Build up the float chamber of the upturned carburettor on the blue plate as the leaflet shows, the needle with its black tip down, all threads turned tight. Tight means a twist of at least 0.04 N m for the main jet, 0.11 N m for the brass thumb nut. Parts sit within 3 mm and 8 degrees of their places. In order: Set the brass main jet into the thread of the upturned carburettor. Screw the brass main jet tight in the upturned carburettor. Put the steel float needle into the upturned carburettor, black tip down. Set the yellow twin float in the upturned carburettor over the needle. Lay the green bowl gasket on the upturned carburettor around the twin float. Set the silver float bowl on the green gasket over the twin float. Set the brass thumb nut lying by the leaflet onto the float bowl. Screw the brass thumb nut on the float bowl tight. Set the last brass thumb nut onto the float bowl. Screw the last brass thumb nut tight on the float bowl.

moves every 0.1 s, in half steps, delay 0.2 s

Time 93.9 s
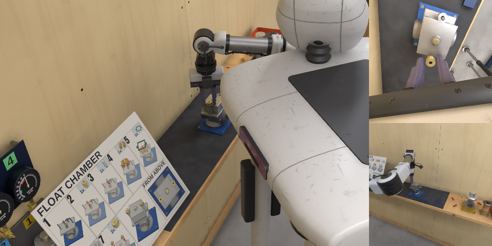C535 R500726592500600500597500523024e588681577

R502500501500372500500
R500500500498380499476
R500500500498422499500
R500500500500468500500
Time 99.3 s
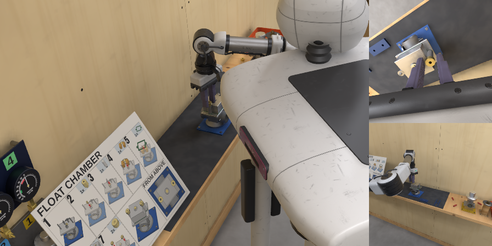C535 R500726592500600500448500415024e587682577

R498500499500472500500
hold
R500500500
hold
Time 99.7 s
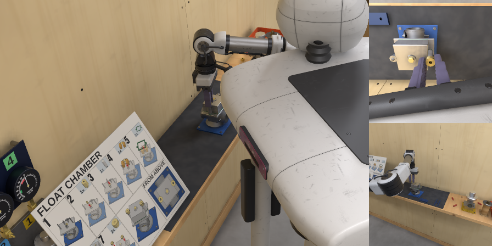C535 R500726592500600500476500403017e587682577

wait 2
R500500500500550500500
R500500500500600500500
R500500500500624500500
R500500500500626500500
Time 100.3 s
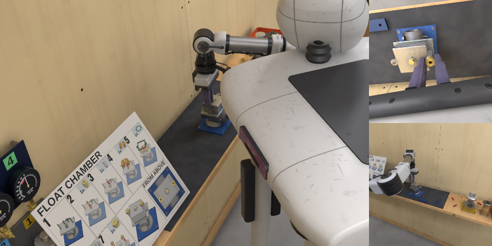C535 R500726592500600500446500416017e588680576

R500500500500626500500
R500500500500628500500
R500500500500628500500e498486495
R500500500501624498500e498496499
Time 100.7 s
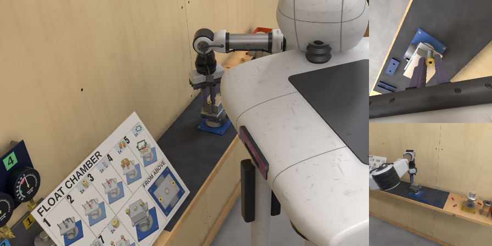C535 R500727592500600500401500489017e588672574

R500498500500606500500
R500500500500588500500e499504502
R500498500500578500500e500510504
R500498500500576500500
